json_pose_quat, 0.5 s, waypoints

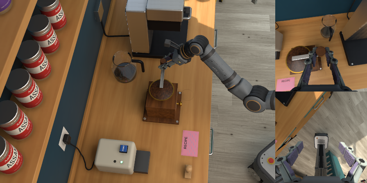R 619 19 1282, 0 0 -100, 0 -100 0, 106. L 699 529 1146, 51 41 -75, 62 -78 -1, 25. Camera 9 1047 2433, 44 -23 -87, -60 -80 -9
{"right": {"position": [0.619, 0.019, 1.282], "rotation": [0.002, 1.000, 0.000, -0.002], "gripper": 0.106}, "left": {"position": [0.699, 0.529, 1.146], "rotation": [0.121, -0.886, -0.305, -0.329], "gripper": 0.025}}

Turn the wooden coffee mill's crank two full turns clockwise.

{"right": {"position": [0.619, 0.018, 1.283]}, "left": {"position": [0.693, 0.520, 1.146], "rotation": [0.115, -0.889, -0.313, -0.316], "gripper": 0.016}}
